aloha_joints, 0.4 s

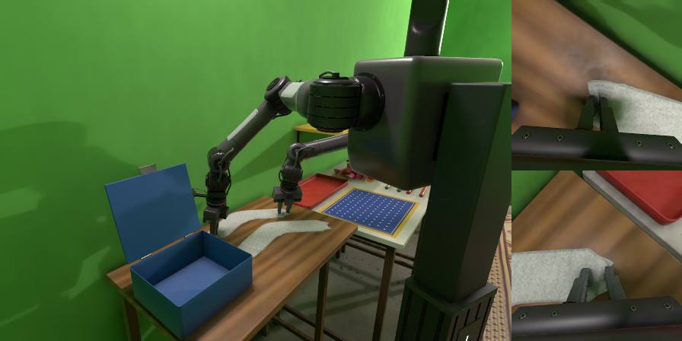R joints 61 -2 -91 60 -64 -47 -20, 527 60 836, 39 -8 -92, -30 -95 -4, 25. L joints 93 -13 136 89 39 -1 66, 477 380 835, 10 8 -99, 79 -62 4, 8. Torso joints 815. Base. Camera -412 636 1372, 86 -41 -31, -43 -90 -1
[1.623, -0.231, 2.366, 1.554, 0.689, -0.024, 1.147, 0.08, 1.069, -0.036, -1.585, 1.050, -1.115, -0.812, -0.341, 0.23, 0.815, 0.000, 0.000, 0.000]

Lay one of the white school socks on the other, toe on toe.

[1.619, -0.231, 2.368, 1.548, 0.686, -0.016, 1.151, 0.00, 1.067, -0.048, -1.589, 1.028, -1.112, -0.808, -0.349, 0.00, 0.814, 0.000, 0.000, 0.001]
